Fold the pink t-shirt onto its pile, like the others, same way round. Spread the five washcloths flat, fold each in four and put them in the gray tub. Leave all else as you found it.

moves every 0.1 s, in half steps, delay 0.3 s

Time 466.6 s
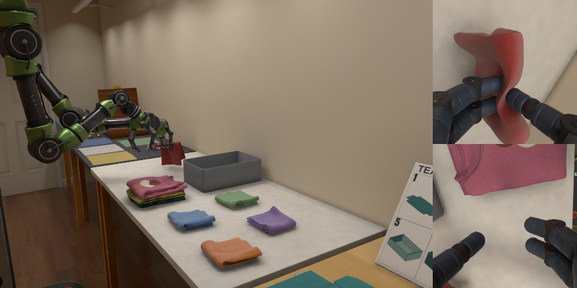C512 R419583638509599505410511458039t500471645i512528647m488528647e339568579 L438600721527581552537441572002t500509642i512490644m488490644e330554673

L477536462
L479534461
L477532462
L479532461
L476532461
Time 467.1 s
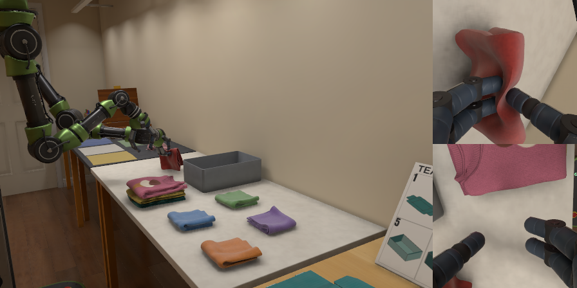C512 R419583638509599505410511458039t500471645i512528647m488528647e339568579 L435608715531574559534433566002t500509642i512490644m488490644e327556670

L477532462
L477530462498500501500
L477528462
L476526461496500502500
L477524462496500502500
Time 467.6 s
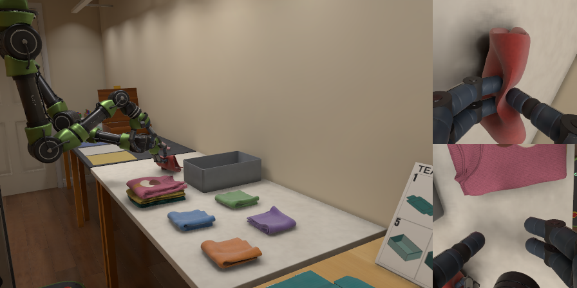C512 R419583638509599505410511458039t500471645i512528647m488528647e339568579 L430615706531574560534433566002t500509642i512490644m488490644e325557667

L479524461496500502500
L480524463496500502500
L484516475
L491508487
hold
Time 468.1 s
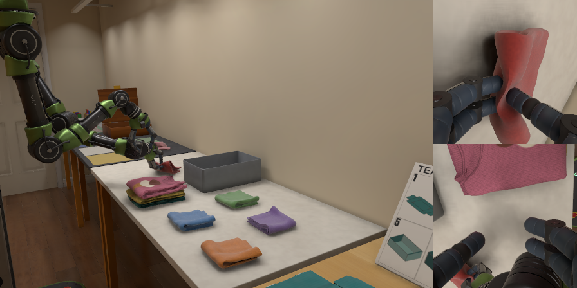C512 R419583638509599505410511458039t500471645i512528647m488528647e339568579 L426621698530576558535435567002t500509642i512490644m488490644e323558664

hold
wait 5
L496496502
hold
hold
L497498499
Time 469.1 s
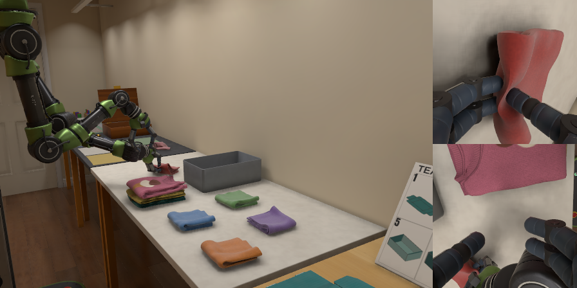C512 R419583638509599505410511458039t500471645i512528647m488528647e339568579 L425623696530577557535436568002t500509642i512490644m488490644e323558664

hold
R497498499
R498494492500502500500 L495502496498500501500
R500490484499504498500 L493504492496500502500t500477487i500519491m500518491
R501486477501506497500 L492506489t500479489i500518492m500517492
R502484474 L492506489495500503500t500481490i500517493m500516493
R502484474502506499500 L492506489495500503500t500486494i500512496m500511496
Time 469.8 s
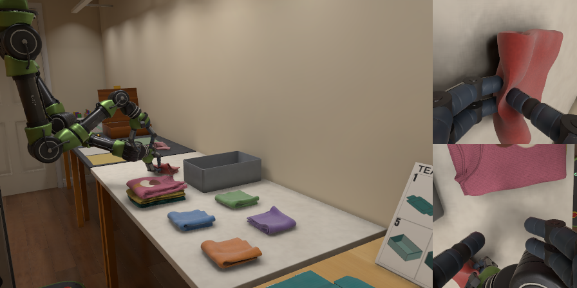C512 R420582637509599505410511458039t500471645i512528647m488528647e338568578 L424623695529577557536436568002t500509642i512490644m488490644e323558663

R503484476502506499500t500499500i500501500m500501500 L493506488495500503500t500499500i500501500m500501500
R503482476502506499500 L494504489495500503500t500508503i500494502m500494502
R502480474502506499500 L496500493t500510503i500492501m500491501
R500480475502508499500t500499500i500501500 L495496496496502502500t500511503i500491501m500491501
R501482472t500499500i500501500m500501500 L495496496496502502500i500494500
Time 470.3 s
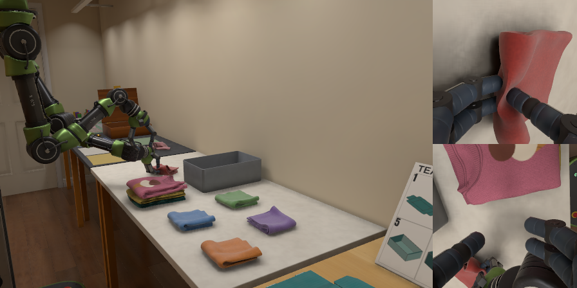C512 R420579632511599506408512462040t500471645i512528647m488528647e338568577 L423625693528580554537439571005t500511643i512488646m488489646e322558663

R502480474499508498500 L494496497496500502500t500504500i500496500m500496500
R502480474499508498500t500499500i500501500m500501500 L495496496496500500500t500503500i500497500m500497500
R502480474502508499500m500501500 L495496496496500502500t500503499i500497500m500497500
R500482475502506499500 L495496496495500503500i500497500m500497500
R499488482 L492494489493500504500
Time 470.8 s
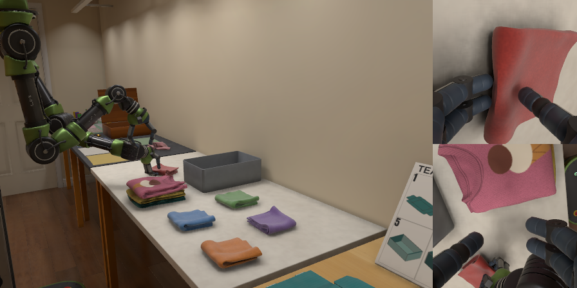C512 R421576626512599506407513467042t500470645i512529647m488529647e337568577 L422625692527581551538442572026t500523646i512479647m488479647e321559663

L487494480489500506500t500501500i500498500m500498500
R498496496500502500500 L483494473488500507500
L485494472488500507500t500501500
L485494472487500505500
L483494473488500507500t500502500i500499500m500499500
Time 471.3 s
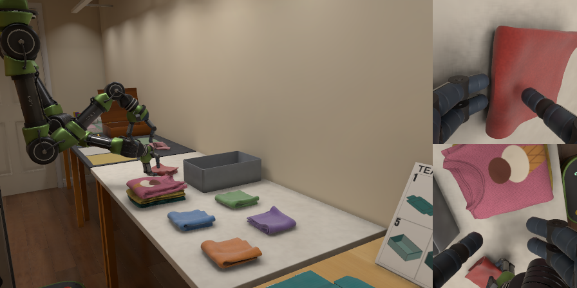C512 R422573622512599506406514470043t500469645i512529647m488530647e337568576 L421624689525585547540447575032t500525645i512475647m488476647e319560663

L483494473488500507500t500501500
L482490476486500508500t500501500i500498500m500498500
L481474490484506509500t500501500i500499500m500499500
L477456508481512511500i500499500m500498500
L476442522481518511500t500501500i500499500m500499500
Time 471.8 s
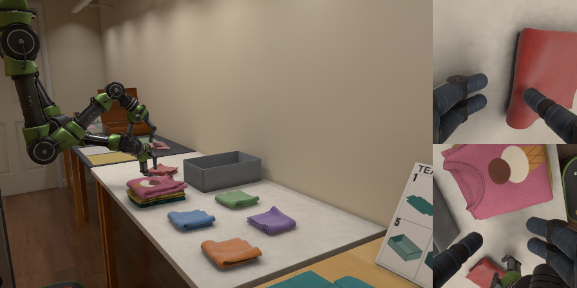C512 R422573622512599506405514471043t500469645i512529647m488530647e337568576 L418623683520590539542456579035t500527645i512474647m488474647e316561663

L474436528478520510500t500502500m500499500
L474434528479520511500i500499500m500499500
L474434528481520511500i500499500
L465438528486520508500
L454440529491522505500i500499500m500499500
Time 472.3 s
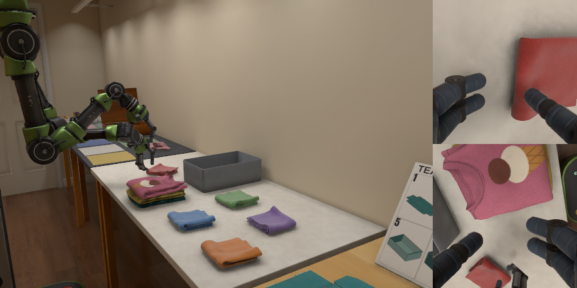C512 R422573622512599506405514471043t500469645i512529647m488530647e337568576 L413613685517596524553471580038t500529645i512473647m488473647e308564667

L447444531496524505500
L444444531497524504500t500501500i500499500m500499500
L444444531497524504500
L444444531497522504500i500499500m500499500
L445444532497522504500
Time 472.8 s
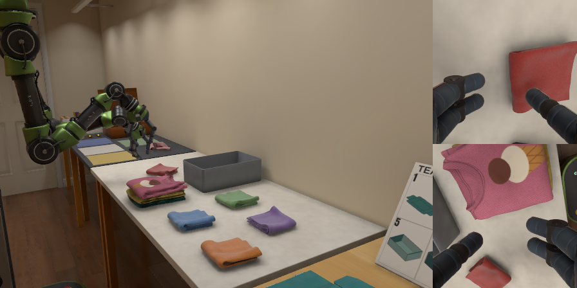C512 R422573622512599506405514471043t500469645i512529647m488530647e337568576 L405600691514598513567481572040t500529645i512472647m488472647e299567670

L444444531497522504500t500501500i500499500m500499500
L444444531497524504500
L446448530497522504500
L461462521497516504500
L479480511499508503500
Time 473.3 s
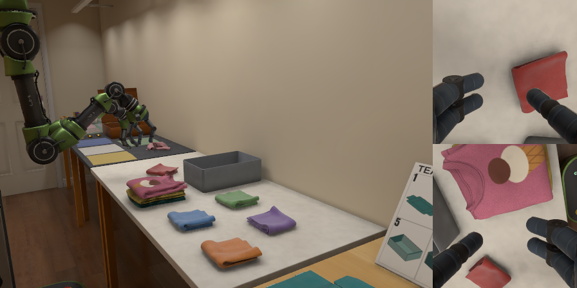C512 R422573622512599506405514471043t500469645i512529647m488530647e337568576 L393588697514599509578484560042t500531645i512471647m488471647e291568672

hold
hold
hold
hold
B502498500
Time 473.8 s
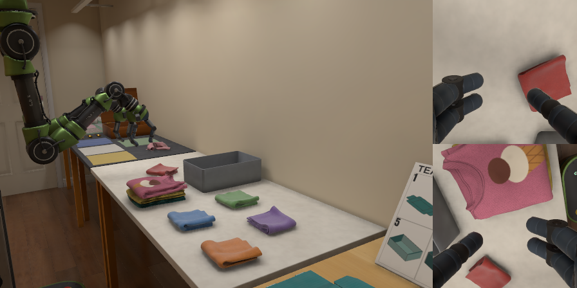C512 R422573622512599506405514471043t500469645i512529647m488530647e337568576 L387583701513599506584486553043t500531645i512471647m488470647e289568672

B506492500
B512483500
B518474499
B525466499
B530459499
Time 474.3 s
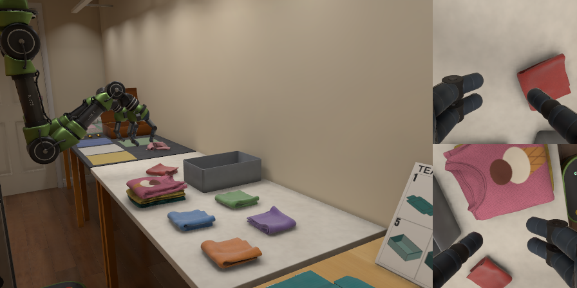C512 R425572621513599506405514471043t500469645i512529647m488530647e341568574 L390583699513599506584486553043t500531645i512471647m488470647e293568670

B534454499
B536450499
B538447499
B539446499
B539446499
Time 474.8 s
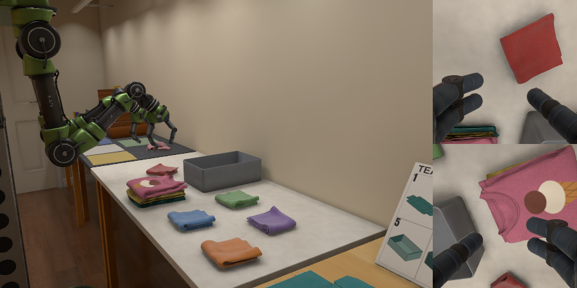C512 R451573608512599506405514471043t500469645i512529647m488530647e366568562 L416583686513599506584486553043t500531645i512471647m488470647e319568658

B538448499
B535451499
B531457499
B527463499
B522470499
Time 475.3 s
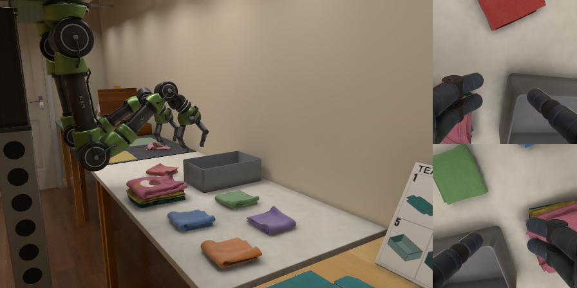C512 R482573591512599506405513472043t500469645i512529647m488530647e397568546 L448583670512599506584486552043t500531645i512471647m488470647e350568642

B516478500
B509487500
hold
hold
hold
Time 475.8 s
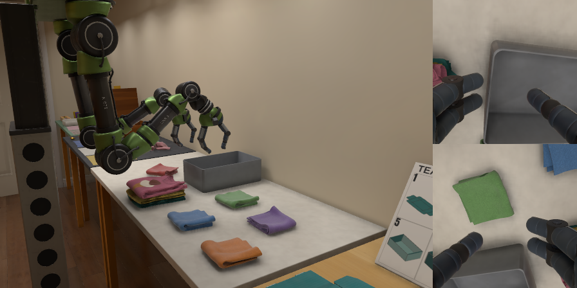C512 R499573583512599506405513472043t500469645i512529647m488530647e413568538 L465583661512599506584486552043t500531645i512471647m488470647e366568634

hold
hold
L480506513500494500500
L454510529500486500500
L434512543502482499500
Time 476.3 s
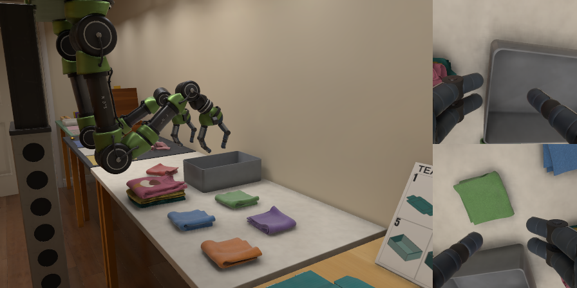C512 R498573583512599506405514472043t500469645i512529647m488530647e413568538 L464583662513599506584486552043t500531645i512471647m488470647e366568634

L429512545502480499500
L429512545502480499500
L432514546501480502500
L434514545501480502500
L434516545503480501500
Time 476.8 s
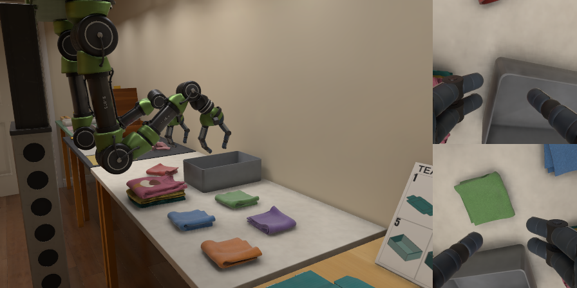C512 R498573583512599506405514472043t500469645i512529647m488530647e413568538 L452585669512599508577485562043t500531645i512471647m488470647e356569632

L434514545503480501500
L431514544503482501500t500499500m500501500
L431514544502482499500
L432514546502480499500
L434514545503480501500
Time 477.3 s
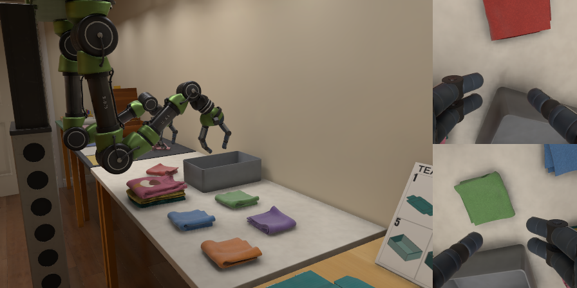C512 R498573583512599506405514472043t500469645i512529647m488530647e413568538 L438588680510599511568485572043t500531645i512471647m488470647e347568628

L436514542501482502500
L454508529501488502500
hold
hold
L497500499502498499500
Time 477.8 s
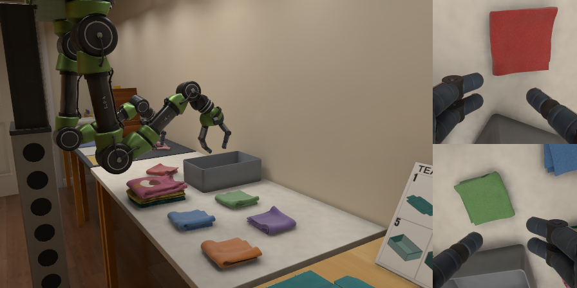C512 R498573583512599506405514472043t500469645i512529647m488530647e413568538 L425592689509599512558485580042t500530645i512471647m488471647e342567622

hold
hold
L499498498500500500500
R497504499 L500502500
R497516499e500518500 L500516500e503518501
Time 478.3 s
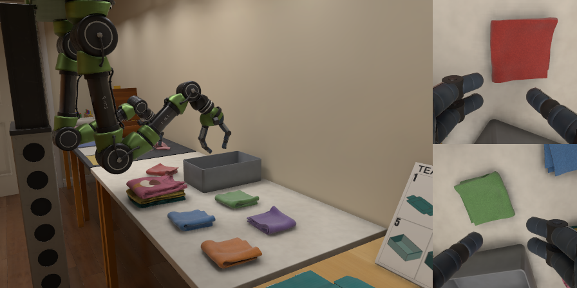C512 R498573583512599506405514472043t500469645i512529647m488530647e413568538 L424592689509599513556484581042t500530645i512471647m488471647e341567622

R497534499e500536500 L498534501e501536502
R499552498e499550498 L497552499e500550500
R499562498e496554497 L497562499e496552497
R499562498e496554497 L499562498e497552499
R497556499e497554499 L499556498e500552500
R497546499e503552501 L499546498e501554502
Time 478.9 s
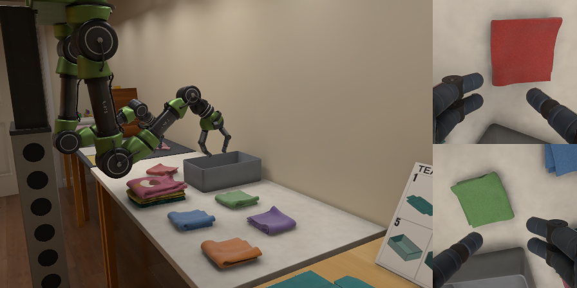C512 R498579583512599506405514472043t500469645i512529647m488530647e412575537 L424598690509599513556485581042t500530645i512471647m488471647e341574622

R497532499e507548505 L497532499e504548503
hold
hold
hold
hold
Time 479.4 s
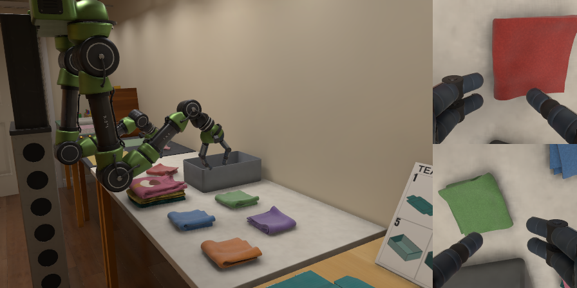C512 R498590583512599506405514472043t500469645i512529647m488530647e413586537 L424609689509599513556485581042t500530645i512471647m488471647e341584622

L496518502500498500500
L495534507502496499500i500501500
L493546513502494499500
L493548513502492499500
L493548513502492499500
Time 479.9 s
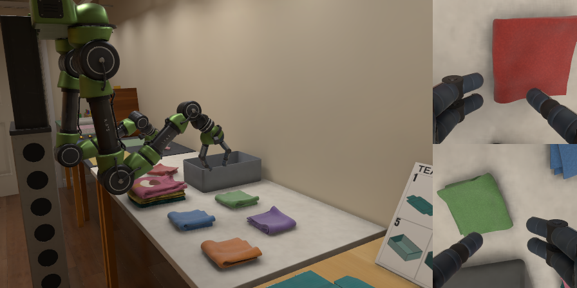C512 R498590583512599506405514472043t500469645i512529647m488530647e413586538 L423611690509599513556484582042t500530645i512471647m488471647e341584621

L493546513502492499500
L494542510
L496534505
L498530501
L499528498
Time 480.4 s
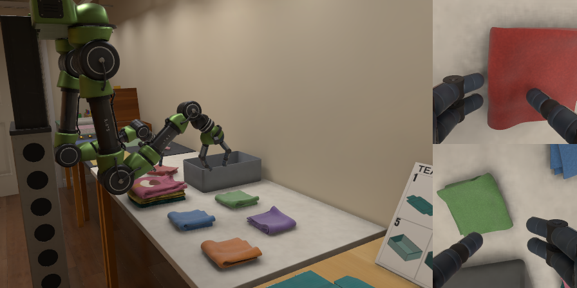C512 R498590583512599506405514472043t500469645i512529647m488530647e413586538 L422622693508599514551483584042t500530645i512471647m488471647e340584620

L499522498
L499516498
L499512498
L499510498
L499508498
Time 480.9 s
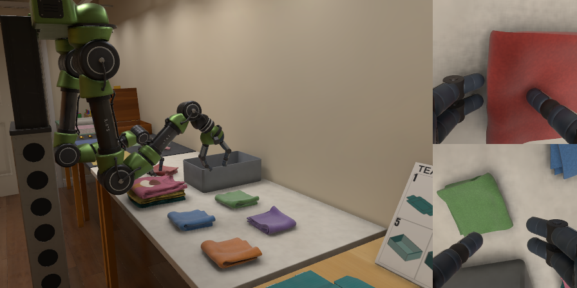C512 R498590583512599506405514472043t500469645i512529647m488530647e413586538 L422627693508599515551483585042t500530645i512471647m488471647e339584620

hold
hold
L499506503502500499500t500497500i500502500m500502500
L502506504t500494499i500505499m500505499
L502506504504500498500t500484496i500513497m500513497
L502506504504500498500t500480494i500516496m500516496
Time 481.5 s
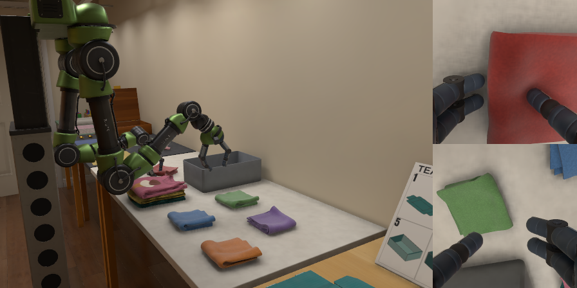C512 R498590583512599506405514472043t500469645i512529647m488530647e413586538 L422628693509599515551483584041t500530645i512472647m488472647e339584620

L500504504505500497500t500472489i500522493m500521493
L500502504504500495500t500474487i500522492m500521492
L499502503506500494500t500479490m500518494
L499502503507500496500t500481491i500518493
L500504504507500496500
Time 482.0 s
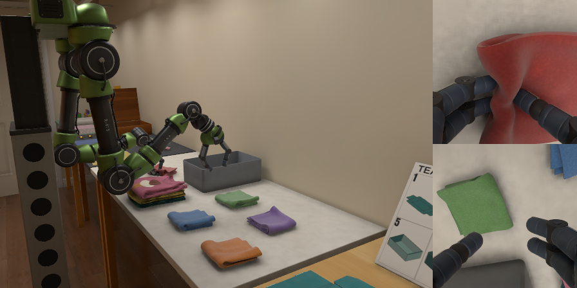C512 R498590583512599506405514472043t500469645i512529647m488530647e413586538 L423628694510598518550479584008t500512640i512486644m488487642e339583619

L500504504509500495500t500479490i500519493m500515494
L500504504t500478489i500519492m500516493
L499502503507500496500i500520491m500517493
L501502502
Lt500477488
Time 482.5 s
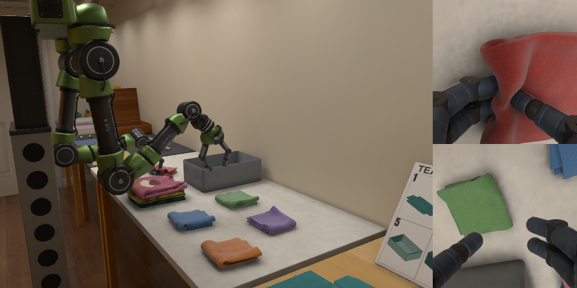C512 R498590583512599506405514472043t500469645i512529647m488530647e413586538 L424628695514596523550473583006t500512641i512488644m488490643e337583618

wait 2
Li500520491
hold
L498504501
hold
Lm500517493
hold
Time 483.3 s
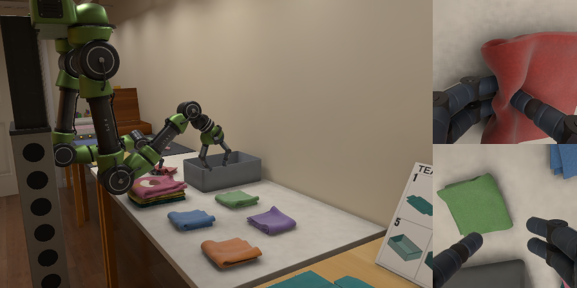C512 R498590583512599506405514472043t500469645i512529647m488530647e413586538 L424628696515596525549470582006t500512642i512488644m488490643e336583618

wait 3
L501488502
L503472505
R500496500 L505460509i500521491m500518492
L505454509t500476487
L504452507
R497496499t500501500i500499500m500499500 L504452507
R497496499 L504452507i500521490
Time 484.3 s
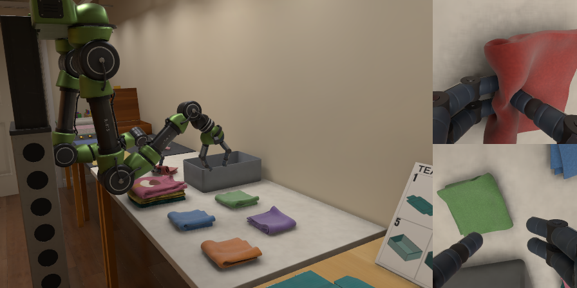C512 R498590583512599506405514472043t500469645i512529647m488530647e413586538 L425623697515596525549471582005t500512642i512488645m488490644e338583619

L507452508
R503494501 L514446508
R505494502500498500500 L520444507500502500500
R508492502 L527440508502504499500
R508494502500496500500 L529438507502506499500
